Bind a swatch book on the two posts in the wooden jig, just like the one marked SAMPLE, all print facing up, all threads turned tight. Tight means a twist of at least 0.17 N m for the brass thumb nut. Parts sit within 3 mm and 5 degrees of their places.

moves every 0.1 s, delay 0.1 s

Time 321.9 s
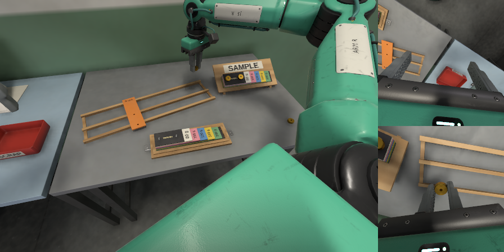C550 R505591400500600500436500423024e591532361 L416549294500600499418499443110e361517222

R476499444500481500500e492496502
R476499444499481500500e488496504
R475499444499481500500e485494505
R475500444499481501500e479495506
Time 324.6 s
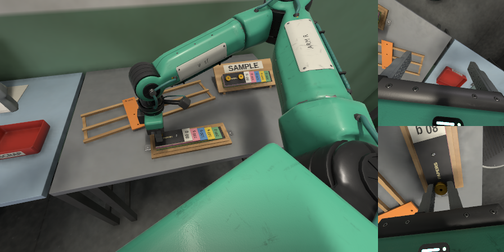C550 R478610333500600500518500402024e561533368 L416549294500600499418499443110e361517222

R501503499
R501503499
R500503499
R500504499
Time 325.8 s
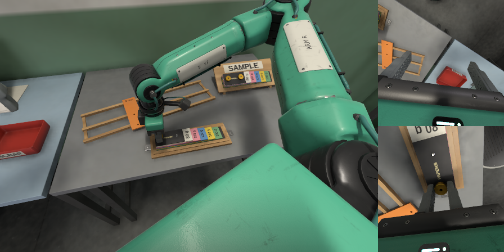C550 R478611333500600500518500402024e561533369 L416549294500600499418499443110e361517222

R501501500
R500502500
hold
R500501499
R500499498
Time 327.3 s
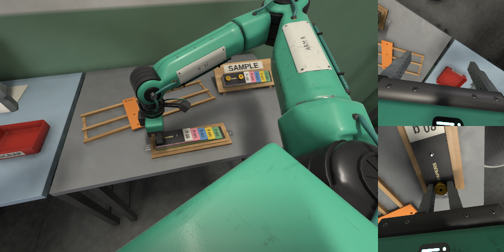C550 R478613333500600500508500400024e561534369 L416549294500600499418500443110e361517222

R501500500499546500500
R501500500500547500500
R501501499500547500500
R501501499500547499500
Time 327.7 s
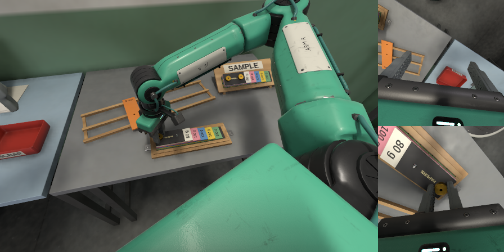C550 R478613333500600500442500418024e561535369 L416549294500600499418500443110e361517222

R501501499500547499500
R501500499500547500500
R501500499500547500500
R501501499500546500500
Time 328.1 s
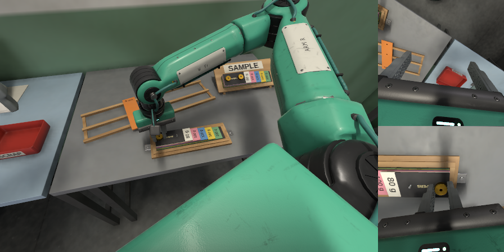C550 R478613333500600500403500476024e561536369 L416549294500600499418500443110e361517222

R501501499500546500500
R501500499500547500500
R501500499499547500500
R501500499499547500500
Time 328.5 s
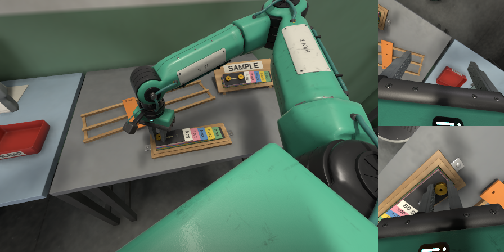C550 R478613333500600500411500546024e562537369 L416549294500600499418500443110e361517222

R501500499500547499500
R501501499500547499500
R501501499500546499500
R501500499500546500500
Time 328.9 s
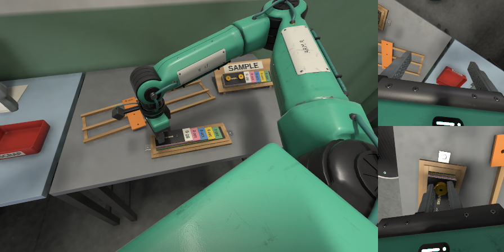C550 R478613333500600500463500593024e561537369 L416549294500600499418500443110e361517222

R501500499500547500500
R501501499500547499500
R501501499499547499500
R501500499500547500500
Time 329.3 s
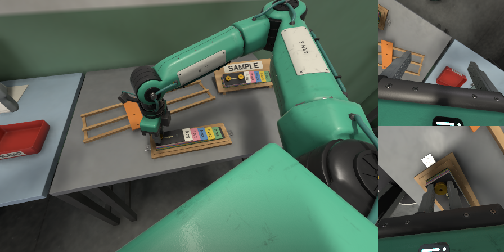C550 R478613333500600500533500594024e562538369 L416549294500600499418500443110e361517222

R501500499500547500500
R501500499500546500500
R501501499500546499500
R501500499500547499500
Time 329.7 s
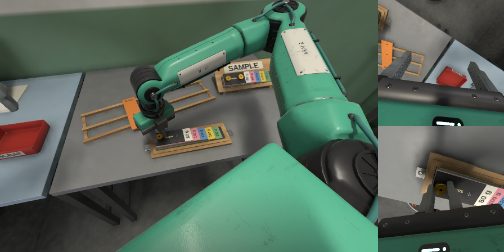C550 R478613333500600500587500550024e562539370 L416549294500600499418500443110e361517222

R501500499500547500500
R501501499500547500500
R501501499500547500500
R501500499499547500500
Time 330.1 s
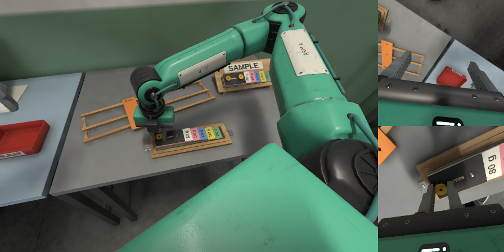C550 R478613333500600500598501481024e562540370 L416549294500600499418500443110e361517222

R501500499499547499500
R501500499500542499500
R501500499500525500500
hold
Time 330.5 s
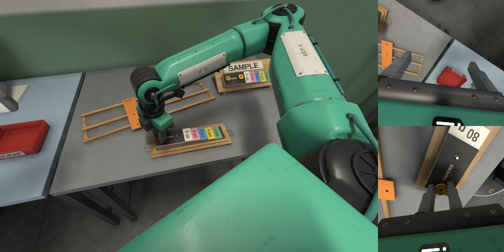C550 R478613333500600500567500426024e562541370 L416549294500600499418500443110e361517222

hold
R501500499500496500510e499498500
R501500499500477500500e499497500
R501500500500456500500
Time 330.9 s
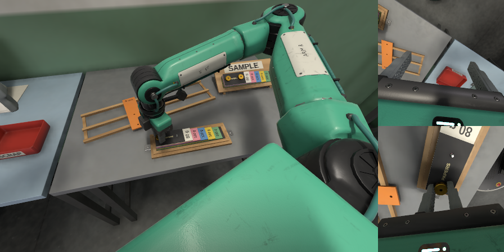C550 R478613333500600500570500428034e562540370 L416549294500600499418499443110e361517222

R500499500500447500500
R500499499500445501500e499502500
R500499499501445501500
R501499499501446501500
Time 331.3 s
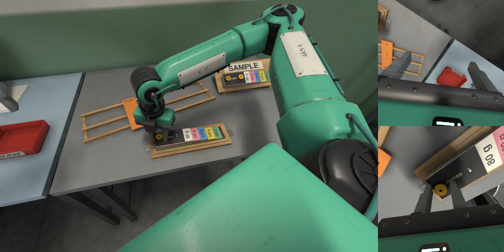C550 R478613333500600500600500500034e562541370 L416549294500600499418499443110e361517222

R501499499500446500500e499500500
R500500500500445500500
R500499500500445500500
R501499499500446501500e501501500
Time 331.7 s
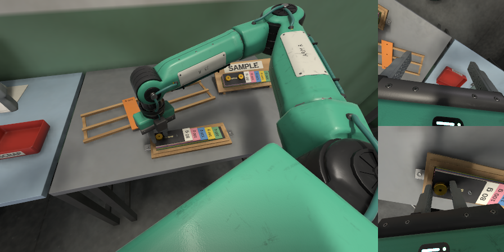C550 R478613333500600500567500574034e562541370 L416548294500600499418500443110e361516222

R501499499500446501500
R500499499500445501500
R500500499500445500500e499501501
R500500499500446500500
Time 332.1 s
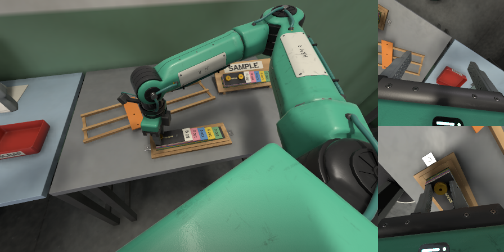C550 R478613333500600500490500599034e562542370 L416549294500600499418499443110e361516222

R500499499500446501500
R501499499500446501500e501501500
R501499500500446501500
R500499500500445500500
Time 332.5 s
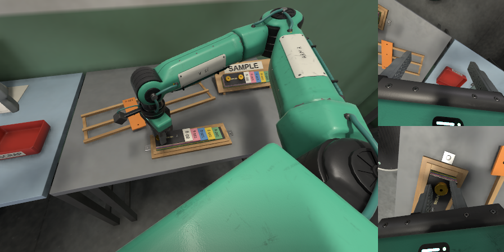C550 R478613333500600500420500560034e562542370 L416549294500600499418499443110e361517222

R500499499500445500500e497500500
R500499499500446501500
R501499499500446501500
R501500499500445500500e498499500
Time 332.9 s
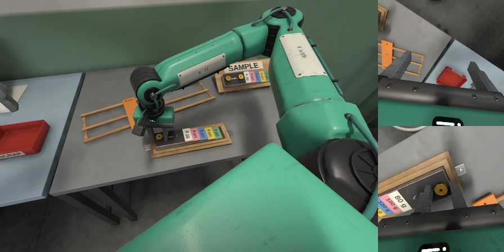C550 R478613333500600500402500481034e563543370 L416549294500600499418500443110e361517222

R500500499501445500500
R500499499501446501500
R501499499500446501500
R501499500500446500500e499500500
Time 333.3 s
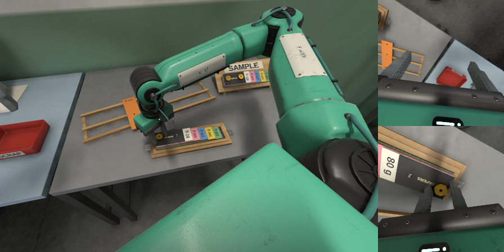C550 R478613333499600500448500415034e563543370 L416548294500600499418500443110e361516222

R500499500500446500500
R500499499500453500466
R501500499500491500500
R501500499500533500500e499499500
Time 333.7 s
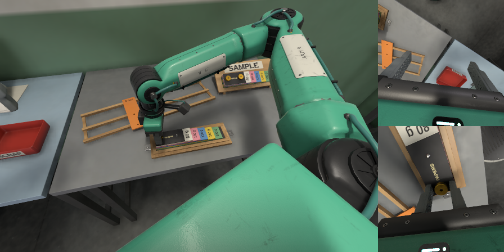C550 R478613333500600500515500401024e563543370 L416548294500600499418500443110e361516222

R501500499500551500500
R501500499500554499500
R501500499500555499500e498498500
R501500499500555499500
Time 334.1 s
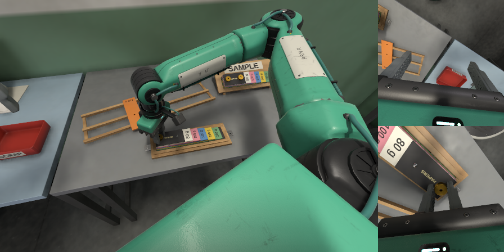C550 R478613333500600500443500418024e562543370 L416549294500600499418499443110e361517222

R501499499500554499500
R501499499500554500500e500500500
R501500499500555500500
R501500499500555499500e498498500
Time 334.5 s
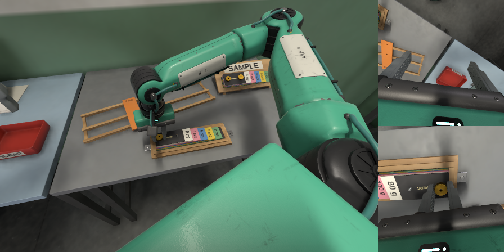C550 R478613333500600500401500487024e563543370 L416549294500600499418500443110e361517222

R501499499500554499500
R501499499500554499500
R501499499500555499500e498500500
R501499500500555499500
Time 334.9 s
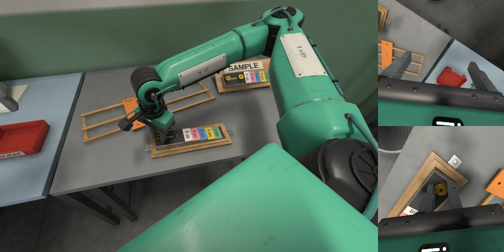C550 R478613333500600500423500564024e562542370 L416549294500600499418500443110e361517222

R500499499500554499500
R500499499500554500500e498498500
R501499499500555500500
R501499499500555500500
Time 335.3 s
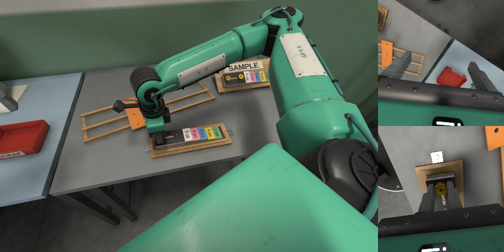C550 R478613333500600500496500600024e562542370 L416549294500600499418499443110e361517222

R501499499500554499500e498500500
R500499500500554499500
R500499500500555500500e500497500
R501499499500555500500
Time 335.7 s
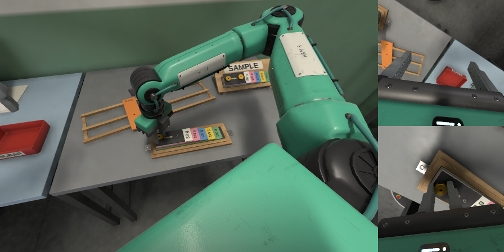C550 R478613333500600500571500570024e562541370 L416549294500600499418499443110e361517222

R501499499500554500500
R501499499500554499500e497500500
R500499499500555499500
R500499499500555500500e499498500
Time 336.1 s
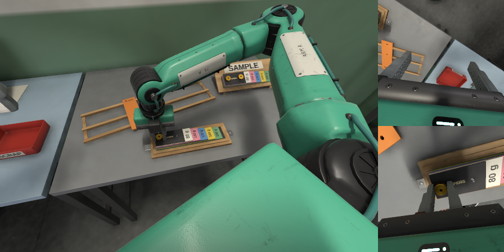C550 R478613333500600500600500494024e562541370 L416549294500600499418499443110e361517222

R501499499500554500500
R501499499500551500500
R500499499500532500500
hold
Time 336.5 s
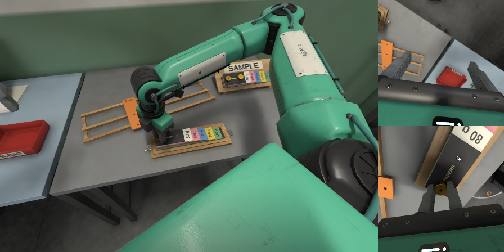C550 R478613333500600500568501427024e562541370 L416549294500600499418499443110e361517222

hold
hold
R501499499500477500510e500498500
R501499499500454500500
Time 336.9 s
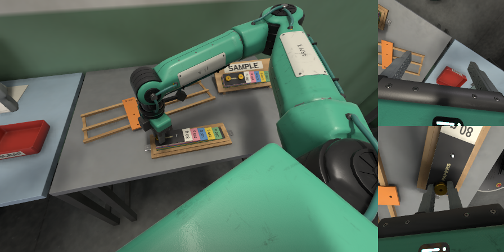C550 R478613333500600500569501427024e562540370 L416549294500600499418499443110e361517222

R500499499500446500500
R500499500500446500500e498500500
R501500500500446500500
R501499499500445500500
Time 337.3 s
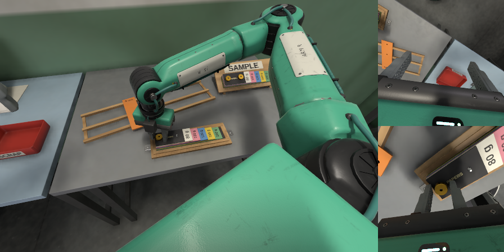C550 R478613333500600500600500500034e562541370 L416549294500600499418499443110e361517222

R501499499500445501500e501501500
R500499499500446501500
R500499499500446500500
R501500499500445500500e498502500
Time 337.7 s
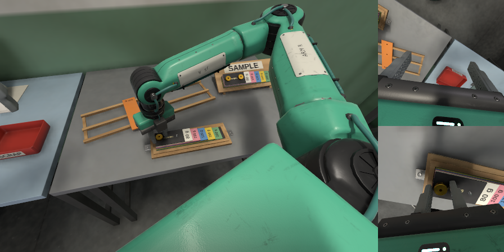C550 R478613333500600500567500574034e562541370 L416549294500600499418499443110e361517222

R501500499500445501500
R501499499500446501500
R501499499500446500500e498500500
R500499500500446500500
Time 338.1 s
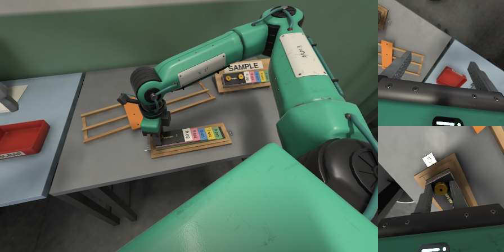C550 R478613333500600500490500600034e562542370 L416549294500600499418499443110e361517222

R500499500500445501500
R500500499500445501500e500501500
R500499499500446501500
R500499499500446500500
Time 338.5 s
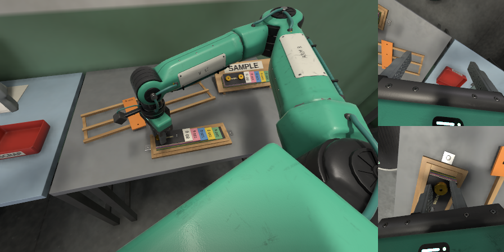C550 R478613333500600500420500559034e562542370 L416549294500600499418499443110e361517222

R501499499500446500500e498502500
R501499499500445500500
R501499499500445501500e501499500
R500500500500446501500
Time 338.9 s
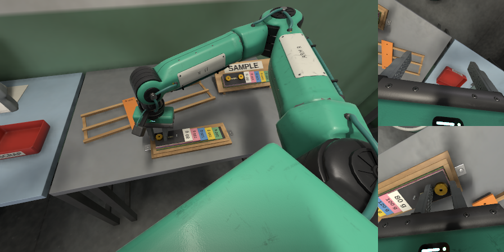C550 R478613333500600500402500480034e562542370 L416549294500600499418499443110e361517222

R500499500500446500500
R500499499500446500500
R500499499500445501500e499501500
R501499499501445501500
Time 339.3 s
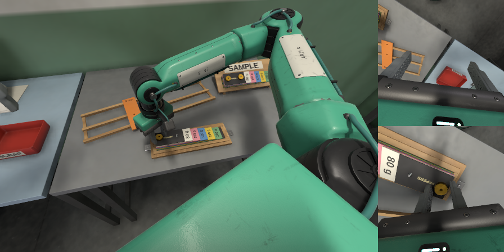C550 R478613333500600499448499414034e562543370 L416549294500600499418499443110e361517222

R501499499501446500500
R501500499500453500467e499498500
R501500500500492500500
R500499500500533500500
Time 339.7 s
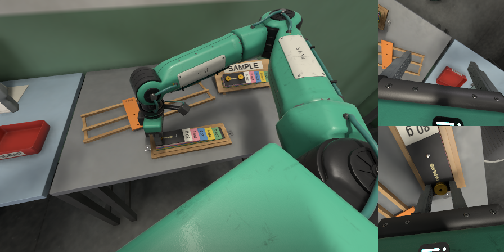C550 R478613333500600500515500401025e562543370 L416549294500600499418499443110e361517222

R500499499500551500500
R500499499500555499500e497498500
R501498499500555499500
R501498499500554500500
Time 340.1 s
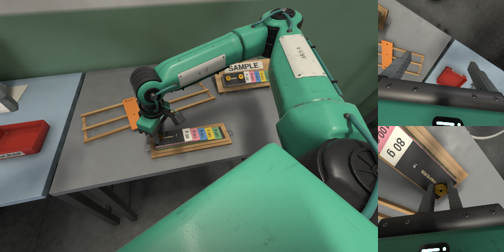C550 R478613333500600500443500418024e562542370 L416549294500600499418499443110e361517222

R501499499500554500500
R500499499500555500500e499497500
R500499500500555499500
R500498499500554499500
